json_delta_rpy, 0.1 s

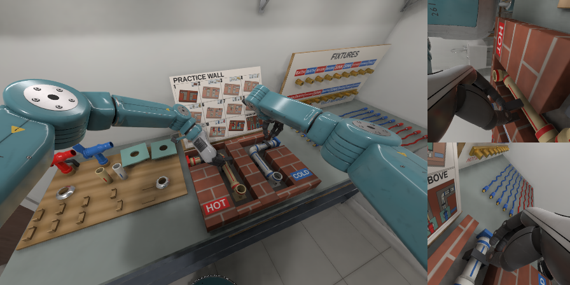R 646 -252 98, -1 -3 -100, 28 -96 2, 11, tips 16 34 124, 24 60 125, 7 60 125. L 505 -31 92, 25 -63 -73, 93 36 1, 4, tips 15 -33 124, 16 -59 125, 6 -45 64. Base. Head 0 43. Camera 154 0 510, 73 0 -68, 0 -100 0

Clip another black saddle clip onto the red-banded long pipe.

{"left": {"position": {"x": 0.8, "y": 0.5, "z": -3.9}, "rotation": {"roll": -1.5, "pitch": -0.2, "yaw": -0.1}, "grip": 0.00, "thumb": {"thumb_x": 0.5, "thumb_y": -0.9, "thumb_z": 0.2}}}
